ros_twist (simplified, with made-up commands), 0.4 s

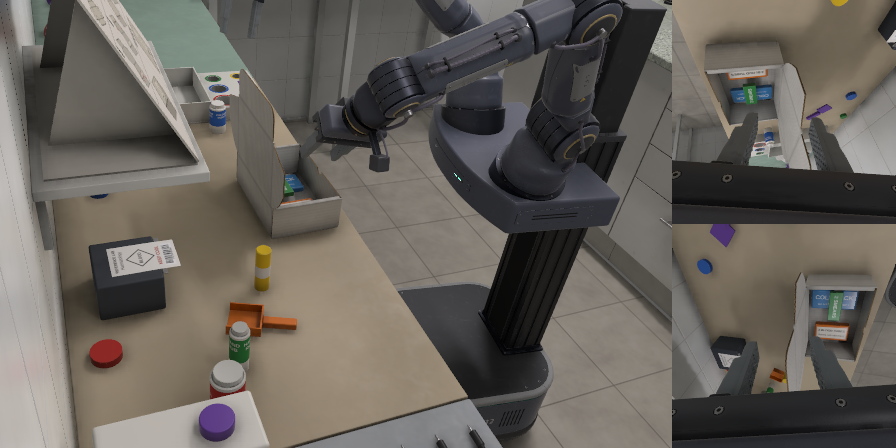R 662 -114 336, 18 30 -94, -95 -18 -24, 50. L 565 246 256, 30 -53 -79, 95 18 24, 50. Base. Camera 850 1195 826, -26 -76 -59, -96 25 11

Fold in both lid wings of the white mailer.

right_twist: {linear: {x: -0.004, y: -0.007, z: -0.213}, angular: {x: -0.01, y: 0.01, z: -0.04}}
right_gripper: {position: 0.050}
left_twist: {linear: {x: 0.081, y: -0.002, z: -0.088}, angular: {x: 0.02, y: 0.01, z: -0.02}}
left_gripper: {position: 0.050}
cmd_vel: {linear: {x: 0.000, y: 0.000}, angular: {z: 0.000}}
